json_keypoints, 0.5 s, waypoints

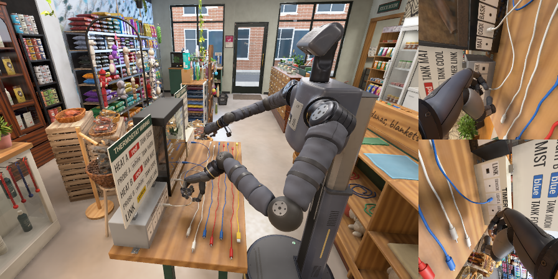R 543 -415 946, 23 -58 -78, 94 35 1, 7, tips 18 31 106, 18 63 108, 7 44 74, -10 40 65, -22 39 59. L 545 242 945, 22 58 -78, -94 35 0, 8, tips 18 -31 106, 18 -63 108, 6 -43 74, -10 -40 66, -22 -39 59. Base. Camera 388 901 1526, 10 -91 -41, -99 -11 0
{"right": {"points": [515.6, -345.3, 1040.0, 530.1, -419.5, 945.9, 555.8, -409.8, 946.1], "thumb": [17.8, 31.2, 106.1], "index": [17.8, 63.4, 107.9], "middle": [6.6, 43.8, 74.3], "ring": [-9.6, 40.4, 65.4], "little": [-21.6, 39.4, 59.0]}, "left": {"points": [518.1, 171.8, 1039.2, 531.8, 246.7, 945.4, 557.6, 237.1, 945.5], "thumb": [17.8, -30.7, 106.2], "index": [18.3, -63.2, 107.6], "middle": [5.8, -43.3, 73.8], "ring": [-9.7, -40.1, 66.2], "little": [-21.6, -39.1, 59.0]}, "base": [0.0, 0.0, 0.000]}

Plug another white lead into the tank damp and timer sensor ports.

{"right": {"points": [528.6, -362.7, 1007.6, 517.4, -437.3, 913.3, 544.3, -436.7, 913.5], "middle": [6.6, 43.5, 73.9], "ring": [-9.6, 40.4, 65.6], "little": [-21.5, 39.3, 58.6]}, "left": {"points": [531.9, 259.7, 1007.2, 519.3, 335.2, 913.7, 547.0, 334.7, 913.7], "thumb": [18.3, -31.4, 106.3], "index": [18.0, -63.4, 107.5], "middle": [5.7, -43.3, 73.9], "ring": [-9.8, -40.1, 66.3], "little": [-21.3, -38.5, 58.3]}}
